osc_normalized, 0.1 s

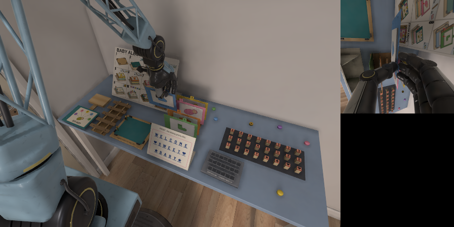R 638 -25 1014, 33 -4 -94, 94 -9 33, 0, tips 0 -10 175, 30 10 178, 0 10 178, -30 9 177. Base. Camera 51 -281 1540, 63 26 -73, 34 -94 -4

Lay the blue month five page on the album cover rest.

[0.011, 0.161, 0.001, 0.005, 0.008, -0.002, 1.00, 0.000, 0.000, 0.000, 0.000, 0.000, 0.000, 0.000, 0.000, 0.000, 0.000, 0.000, 0.000, 0.000, 0.000, 0.000]
